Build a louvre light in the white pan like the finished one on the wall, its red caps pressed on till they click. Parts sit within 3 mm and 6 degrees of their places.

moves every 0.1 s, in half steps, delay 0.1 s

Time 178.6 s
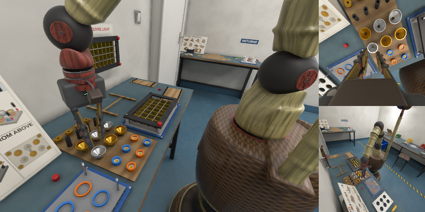C531 R452582322500600501576499565026e532447336

R412504436498536504500
R418514438498536504500
R437540453499526502500
R460562472499516502500
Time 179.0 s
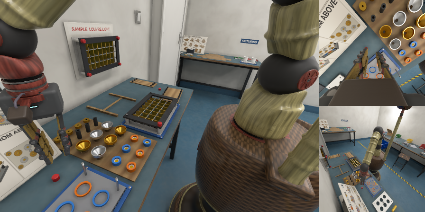C531 R435587309500600501589499545026e519457329

R485560489499508502500
R499540497
R504516502498500504500
hold
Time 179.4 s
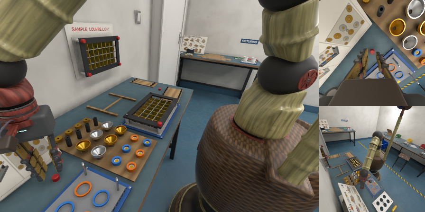C531 R432597308500600501591499541026e514463327

hold
hold
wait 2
R504496502
R505496504
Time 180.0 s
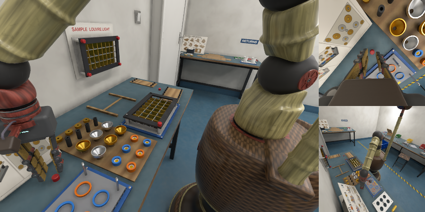C531 R432597308499600501591500541026e514463327

hold
hold
hold
R503504499
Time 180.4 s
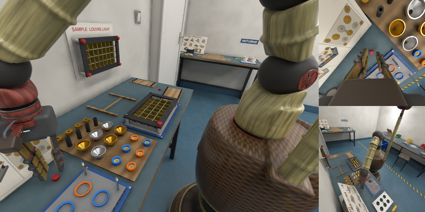C531 R432597308499600501591500541026e514463328

R503512497
R503520497
R503524499
R504522502
